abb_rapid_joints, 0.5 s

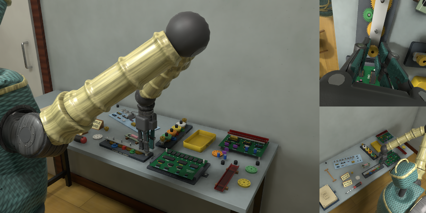R joints 154 48 10 135 -74 -50 -24, 512 -327 63, 1 1 -100, 97 -23 1, 21. Torso joints 547. Base. Camera -483 -908 715, 82 43 -38, 46 -89 0
MoveAbsJ [154.2,48.4,10.4,134.9,-74.4,-49.6,-24.1], vmax, fine, tool0;
g_MoveTo 20.9;
Set_torso [546.8];
Set_base [0.0,0.0,0.0];

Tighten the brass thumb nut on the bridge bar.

MoveAbsJ [155.8,39.4,4.7,134.8,-67.9,-40.8,31.4], vmax, fine, tool0;
g_MoveTo 16.9;
Set_torso [545.6];
Set_base [0.2,0.0,0.0];
